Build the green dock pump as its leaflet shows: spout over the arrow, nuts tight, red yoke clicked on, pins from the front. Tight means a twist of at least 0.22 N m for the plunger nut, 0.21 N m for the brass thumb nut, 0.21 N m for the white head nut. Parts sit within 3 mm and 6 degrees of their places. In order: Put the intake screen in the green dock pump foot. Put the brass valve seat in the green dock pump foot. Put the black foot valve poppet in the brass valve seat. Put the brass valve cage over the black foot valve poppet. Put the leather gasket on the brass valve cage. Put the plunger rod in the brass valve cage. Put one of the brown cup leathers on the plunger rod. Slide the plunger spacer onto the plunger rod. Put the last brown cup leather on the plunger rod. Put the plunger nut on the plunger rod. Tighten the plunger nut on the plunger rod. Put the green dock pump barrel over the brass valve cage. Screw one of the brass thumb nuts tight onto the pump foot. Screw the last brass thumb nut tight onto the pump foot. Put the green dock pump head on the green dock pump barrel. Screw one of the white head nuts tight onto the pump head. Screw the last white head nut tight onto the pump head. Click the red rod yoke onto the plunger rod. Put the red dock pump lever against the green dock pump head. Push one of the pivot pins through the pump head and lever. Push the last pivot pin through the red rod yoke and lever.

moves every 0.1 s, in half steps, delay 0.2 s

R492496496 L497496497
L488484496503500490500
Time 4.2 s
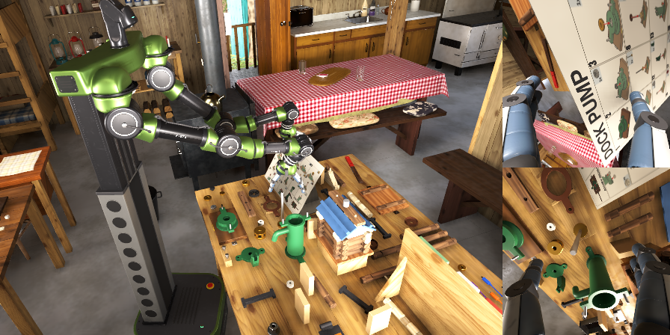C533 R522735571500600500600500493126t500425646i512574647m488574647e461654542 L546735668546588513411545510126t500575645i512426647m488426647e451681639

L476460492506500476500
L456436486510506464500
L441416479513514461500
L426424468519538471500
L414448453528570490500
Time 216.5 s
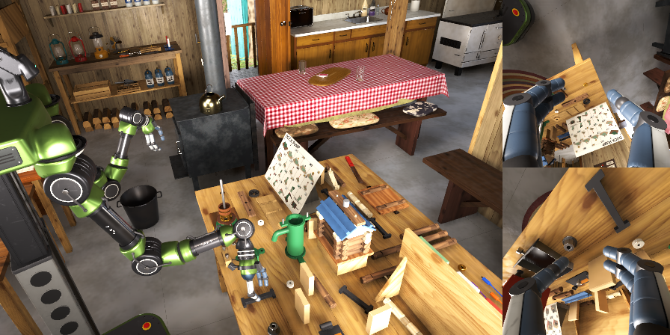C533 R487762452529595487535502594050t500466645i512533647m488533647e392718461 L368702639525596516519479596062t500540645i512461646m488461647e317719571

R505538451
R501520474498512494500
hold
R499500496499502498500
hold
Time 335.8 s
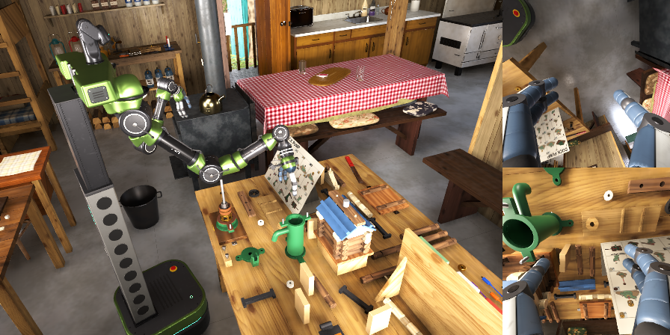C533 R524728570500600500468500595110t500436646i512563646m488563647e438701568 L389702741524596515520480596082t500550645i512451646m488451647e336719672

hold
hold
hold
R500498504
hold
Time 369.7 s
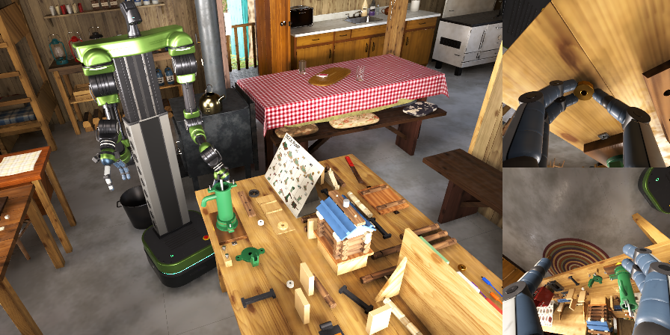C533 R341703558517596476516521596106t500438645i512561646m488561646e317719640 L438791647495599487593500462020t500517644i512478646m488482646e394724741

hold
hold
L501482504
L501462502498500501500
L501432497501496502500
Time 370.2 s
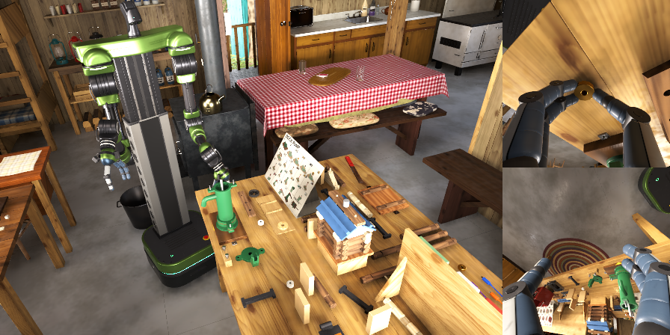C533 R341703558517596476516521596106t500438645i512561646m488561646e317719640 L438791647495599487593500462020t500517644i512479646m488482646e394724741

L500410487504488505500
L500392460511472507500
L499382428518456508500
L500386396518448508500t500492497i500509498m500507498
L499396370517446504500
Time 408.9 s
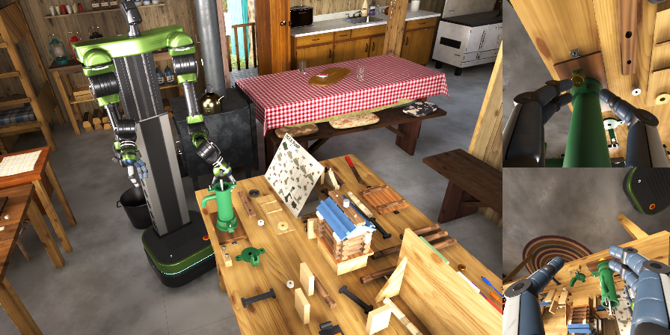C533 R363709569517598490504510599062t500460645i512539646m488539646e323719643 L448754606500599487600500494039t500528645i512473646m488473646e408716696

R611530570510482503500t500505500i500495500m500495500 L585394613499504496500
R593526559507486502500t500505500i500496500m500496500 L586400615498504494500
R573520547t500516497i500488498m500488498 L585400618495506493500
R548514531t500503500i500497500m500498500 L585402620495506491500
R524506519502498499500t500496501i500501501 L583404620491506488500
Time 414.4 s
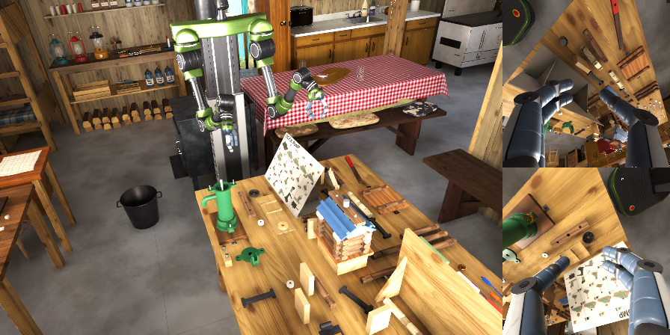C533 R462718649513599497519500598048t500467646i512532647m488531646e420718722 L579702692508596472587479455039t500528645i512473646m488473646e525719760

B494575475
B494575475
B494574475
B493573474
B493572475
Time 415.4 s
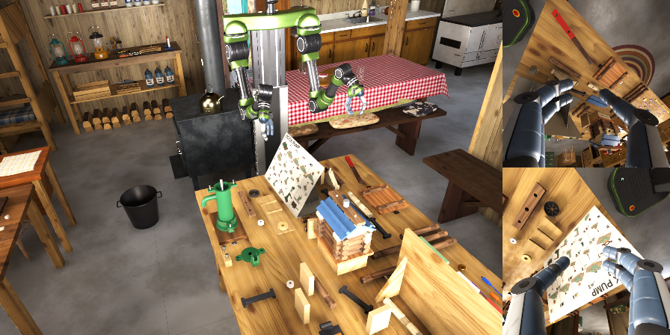C533 R509718673513599495536500593048t500467646i512532647m488531646e481718753 L632702695503596471577479440039t500528645i512473646m488473646e591719771

B495562479
B495560479
B495558480
B495556481
B495552482
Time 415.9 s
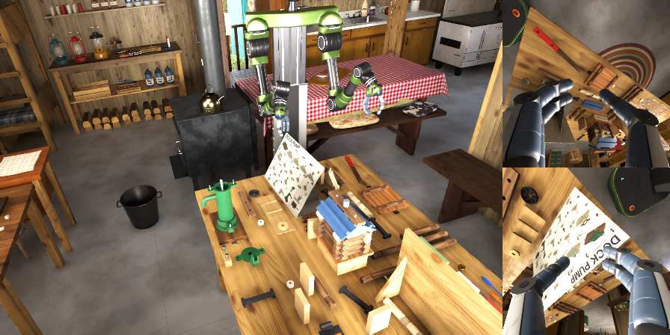C533 R532718682512599494544500590048t500467646i512532647m488531646e515718765 L657702692501596471571479433039t500528645i512473646m488473646e626719772

B495549483
B496547484
B496544485
B496540486
B496536488
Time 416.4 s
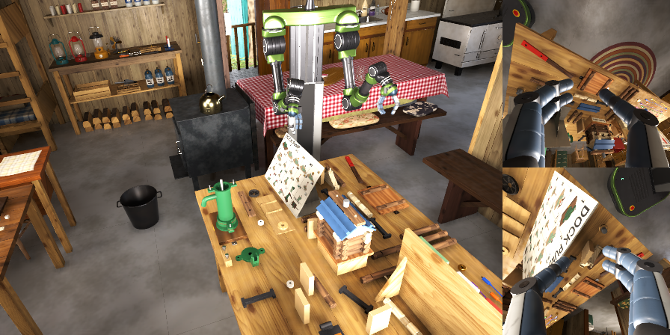C533 R548718686512599493549500587048t500467646i512532647m488531646e533718770 L673702690499596471568479429039t500528645i512473646m488473646e644719771

B497533489
B497529490
B498526491
B498522492
B498518493
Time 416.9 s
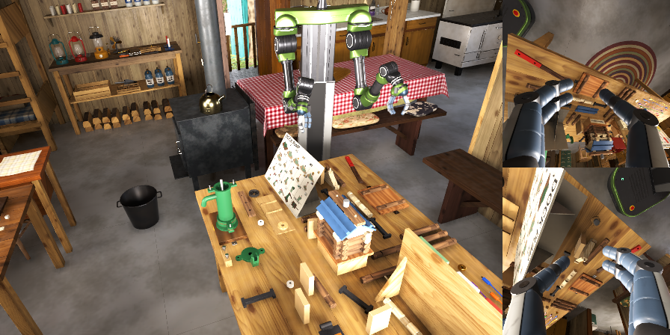C533 R560718689511599493553500585048t500467646i512532647m488531646e549718773 L685702687498596471565480427039t500528645i512473646m488473646e661719770

B498514495
B499510497
B500506498
B500503498
B499504495
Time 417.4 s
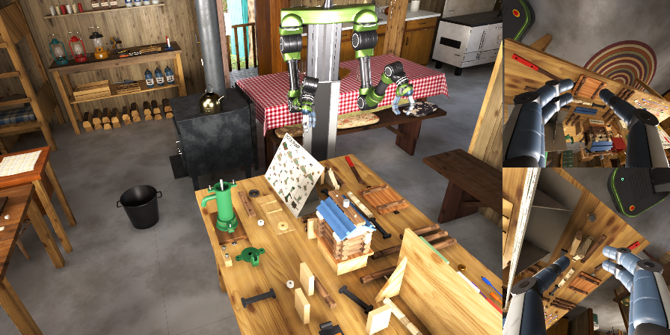C533 R565718690511599493554500584048t500467646i512532647m488531646e557718775 L691702686497596471563480425039t500528645i512473646m488473646e668719769

B497510488
B494518479
B492525471
B491532463
B490538455
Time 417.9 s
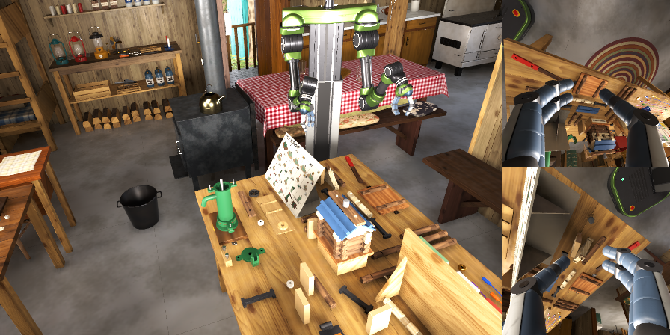C533 R564718693511599492558500581048t500467646i512532647m488531646e560718777 L688702683496596472560479423039t500528645i512473646m488473646e671719767

B488544447
B487550440
B486555434
B485560429
B484563425
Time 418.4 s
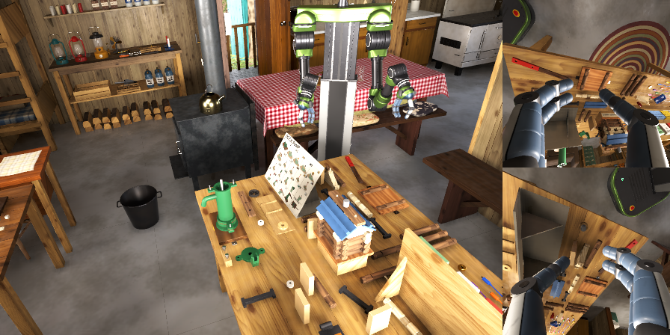C533 R564718707510599490572500569048t500467646i512532647m488531646e574718789 L685702674491596473545479413039t500528645i512473646m488473646e682719761

B483567421
B483569418
B483571415
B483572414
B483572414
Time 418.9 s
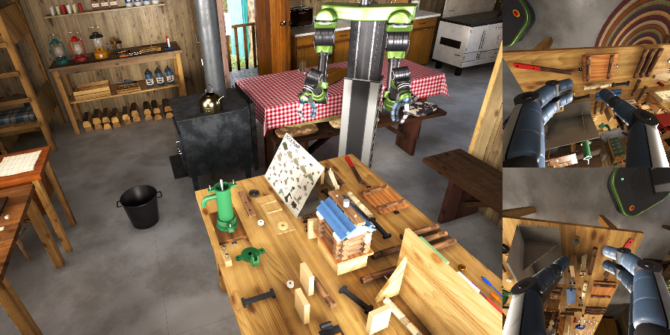C533 R569718729506599488590500544048t500467646i512532647m488531646e606718805 L675702661483596477516479403039t500528645i512473646m488473646e699719743

B483572415
B483570417
B483568419
B484566422
B484563426
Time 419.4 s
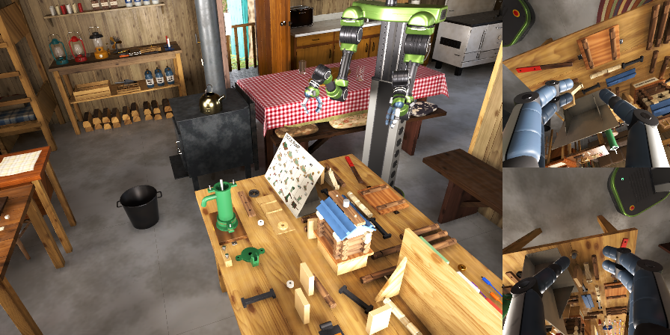C533 R579718746502599487598500518048t500467646i512532647m488531646e632718809 L662702652477596482489479403039t500528645i512473646m488473646e707719726

B485558431
B486552437
B488547443
B489542450
B490536457
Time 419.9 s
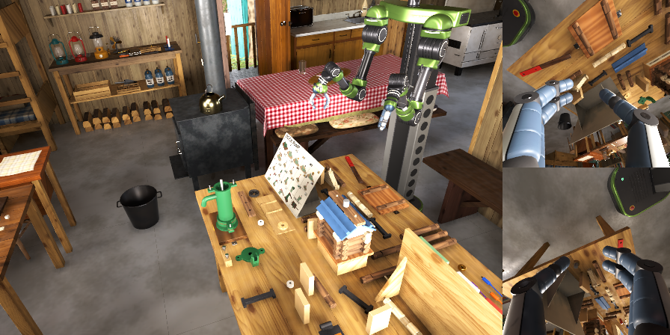C533 R592718759499599487600500493048t500467646i512532647m488531646e660718807 L649702647473596489465480409039t500528645i512473646m488473646e711719708

B491529465
B493522473
B496515482
B498508491
B500504498
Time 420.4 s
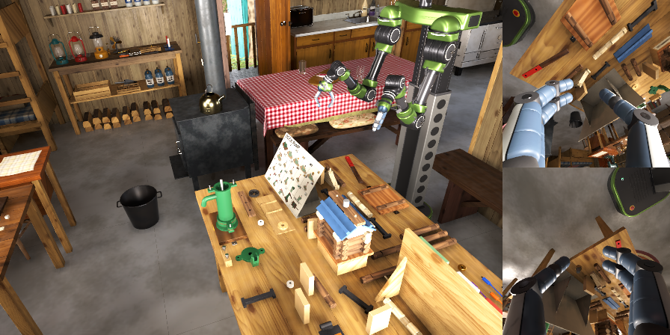C533 R600718765497599487598500479048t500467646i512532647m488531646e676718803 L641702646472596492453480414039t500528645i512473646m488473646e711719697

B503506503
B506512506
B509519510
B511526513
B514532516
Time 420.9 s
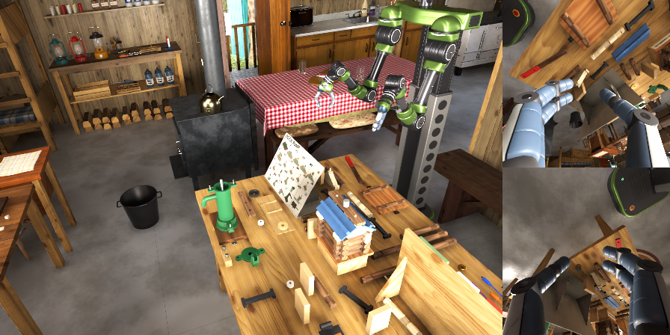C533 R600718761497599486598500479048t500467646i512532647m488531646e676718799 L641702643472596492453479414039t500528645i512473646m488473646e711719693

B517538518
B519543521
B521548523
B523553526
B525557528
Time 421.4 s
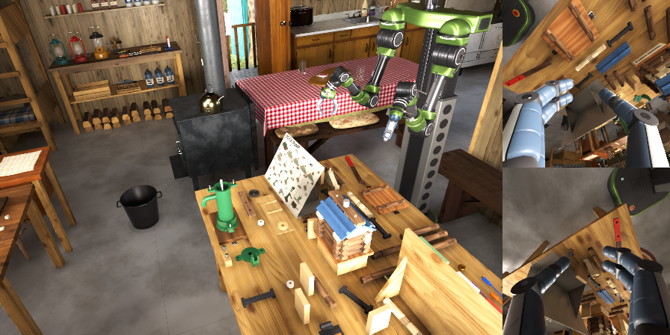C533 R598718731498599486599500486048t500467646i512532647m488531646e672718776 L647702615473596490459479411039t500528645i512473646m488473646e713719672

B526561530
B527564531
B528566532
B529568533
B530569534
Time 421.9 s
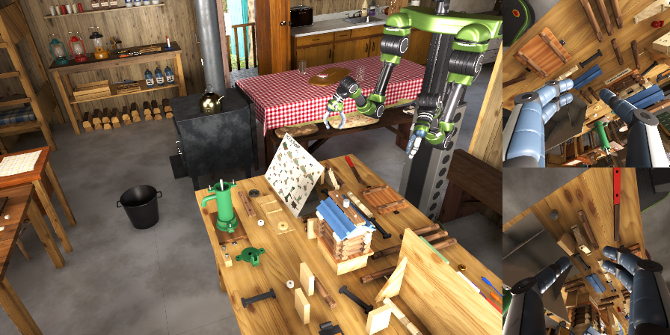C533 R600718683500599486600500496048t500467646i512532647m488531646e669718737 L660702573474596488468479407039t500528645i512473646m488473646e720719638

B530570535
B530570534
B530570534
B529568533
B528566533
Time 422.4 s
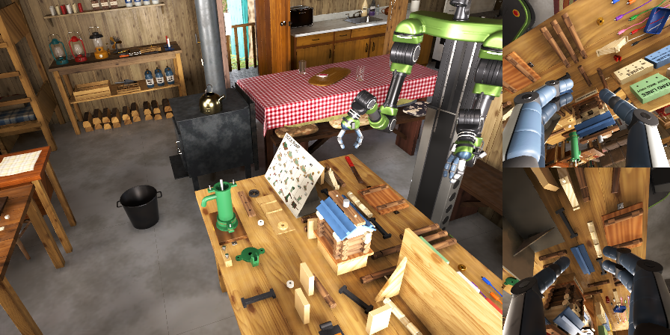C533 R608718627501599487600500509048t500467646i512532647m488531646e670718689 L681702525476596485480480404039t500528645i512473646m488473646e732719597

B527564531
B526561529
B525556527
B523552526
B521548524
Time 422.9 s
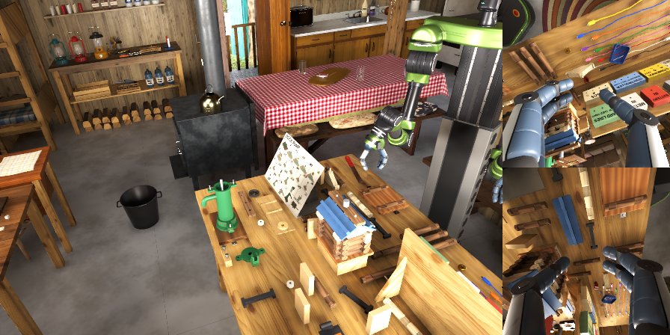C533 R622718576503599487598500520048t500467646i512532647m488531646e676718645 L706702484477596482491480403039t500528645i512473646m488473646e749719560

B519543521
B517537518
B514531515
B511525512
B508519510
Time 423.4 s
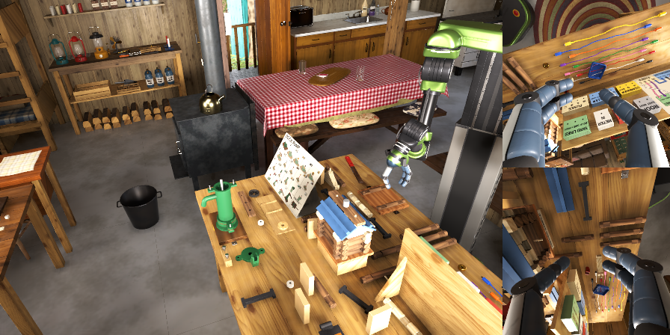C533 R634718543504599487596500527048t500467646i512532647m488531646e683718614 L726702457479596480498480402039t500528645i512473646m488473646e763719536

B505512507
B503506503
hold
hold
hold
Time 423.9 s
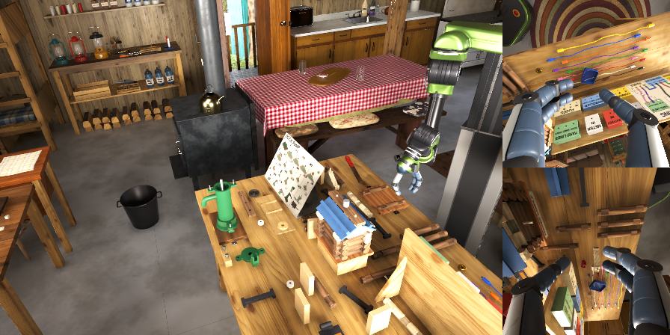C533 R639718533504599487595500530048t500467646i512532647m488531646e687718603 L733702450479596480501479402039t500528645i512473646m488473646e769719527

hold
hold
hold
hold
hold
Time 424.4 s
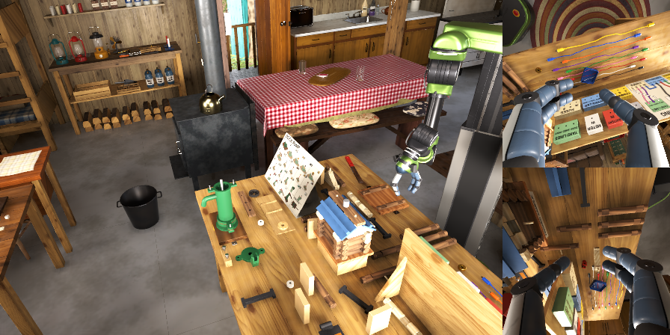C533 R638718533504599487595500530048t500467646i512532647m488531646e687718602 L732702450480596480501479402039t500528645i512473646m488473646e768719527

R520520486502488499500
R540542470505476496500
R567568451507462495500
R585586441509454495500
R600596431509448495500
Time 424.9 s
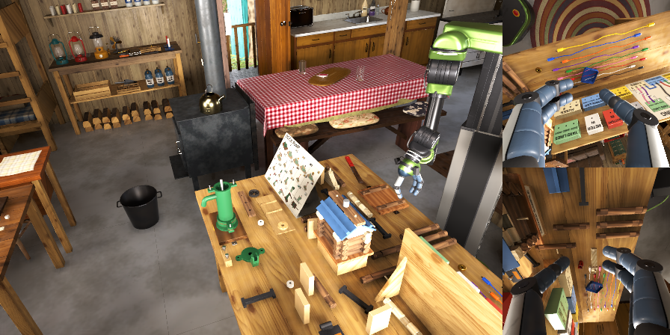C533 R641721531506599489593499536048t500467646i512532647m488531646e687718603 L732702450480596480501479402039t500528645i512473646m488473646e768719527

R608600428509446495500
R611600426507448497500
R614602428506448498500
R614604428504450499500
R615604430500452500500
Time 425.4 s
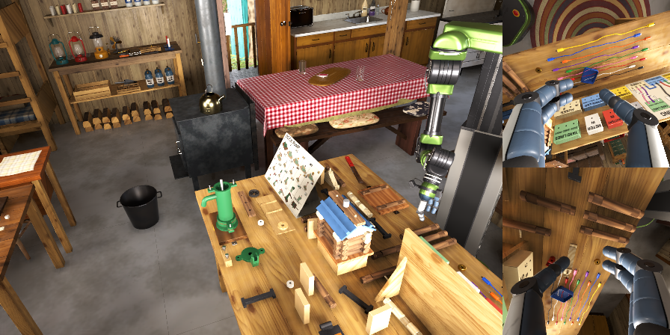C533 R660740518511599498576493565048t500467646i512532647m488531646e693719604 L732702450480596480501479402039t500528645i512473646m488473646e768719527

R611602431496454500500
R607600432491458499500
R597594438487462499500
R585584447486468497500
R569572457484474497500
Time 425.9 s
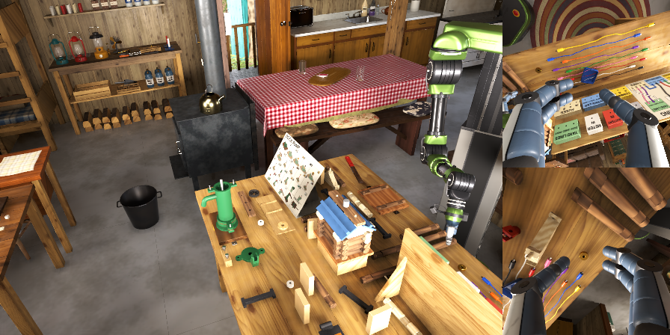C533 R683762503511599501550493586048t500467646i512532647m488531646e699719601 L732702450480596480501479402039t500528645i512473646m488473646e768719527

R555558465486482497500
R537538478489488498500
hold
hold
hold
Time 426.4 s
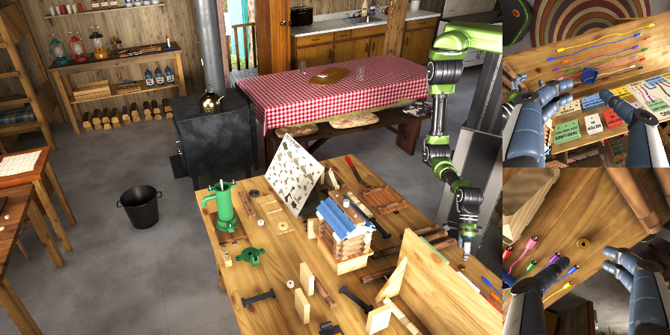C533 R693772496513599495538499592048t500467646i512532647m488531646e701719601 L732702450480596480501479402039t500528645i512473646m488473646e768719527

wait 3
R502500499
hold
R499500498
hold
R500500500
hold
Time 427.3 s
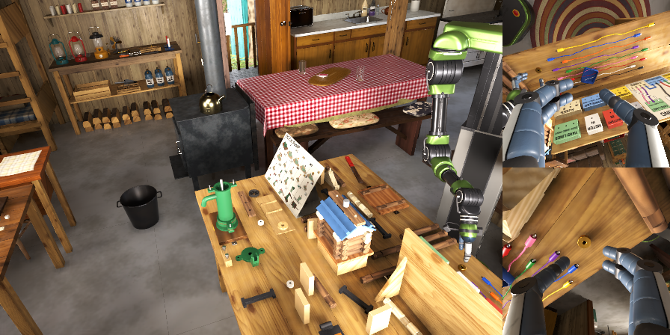C533 R694773496513599495538500593048t500467646i512532647m488531646e701719601 L732702450480596480501479402039t500528645i512473646m488473646e768719527

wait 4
R501524497
R502550495
R502568495
R504570492
R504566494
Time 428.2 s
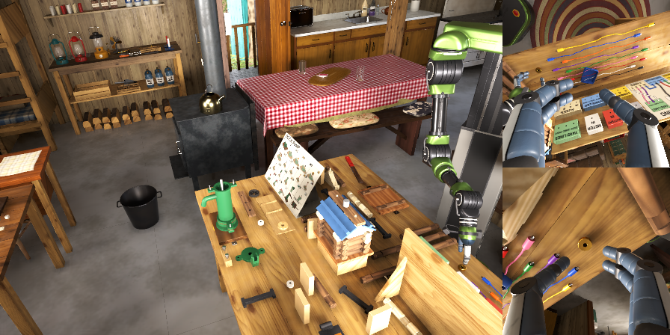C533 R694778495513599495538500593048t500467646i512532647m488531646e701719600 L732702450480596480501479402039t500528645i512473646m488473646e768719527

R505558496
R506548498
R506538500
R504524500
R503514501
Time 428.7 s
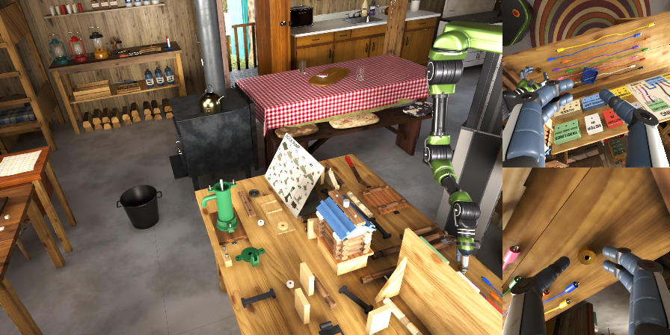C533 R694789494513599495538500593048t500467646i512532647m488531646e701718598 L732702450480596480501479402039t500528645i512473646m488473646e768719527

hold
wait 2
Rt500504500i500496501m500496501
Rt500512500i500489501m500489501
Rt500512500m500488500
Rt500505500i500488500m500494500
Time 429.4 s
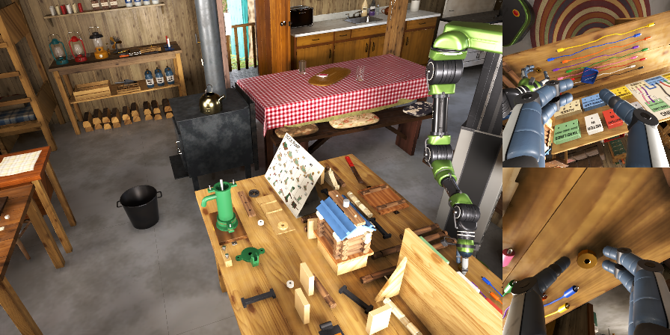C533 R694791494513599495538500593045t500469646i512532646m488530647e701718598 L732702450480596480501479402039t500528645i512473646m488473646e768719527

Rt500505500i500494500m500495500
Rt500503500i500494500m500497500
Ri500494500
Rt500501500
Rt500501499i500498499m500498499
Rt500505498i500497499m500495498
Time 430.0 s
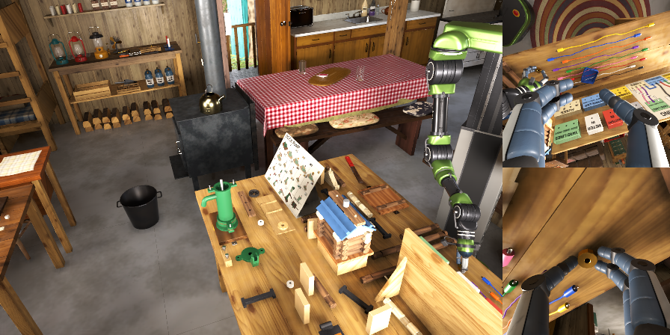C533 R695791495513599495538500593025t500480646i512524647m488519647e701718598 L732702450480596480501479402039t500528645i512473646m488473646e768719527

R500504500t500509497i500495498m500493498
Rt500511496i500492498m500492497
Rt500511496i500491498m500490497
Rt500509497i500493499
hold
Rt500508498
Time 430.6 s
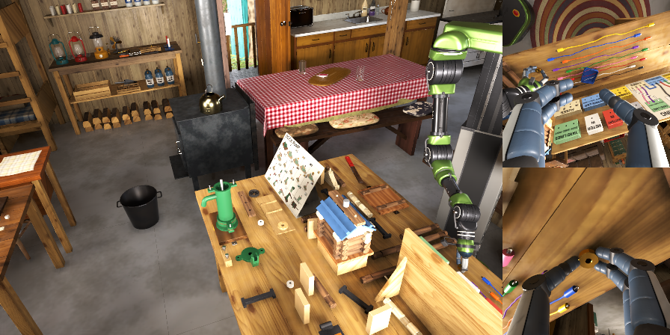C533 R695791494513599495538500593020t500483644i512522646m488518646e701718598 L732702450480596480501479402039t500528645i512473646m488473646e768719527

Ri500494499m500491497
R500500500t500507498i500495499 L504504500502498499500t500504500i500496500m500496500
R500482500t500506498m500492498 L522522496506488498500
R499458503i500496499m500493498 L546546491511474496500
R490428508502502499500t500505498i500497499 L575574485519460493500
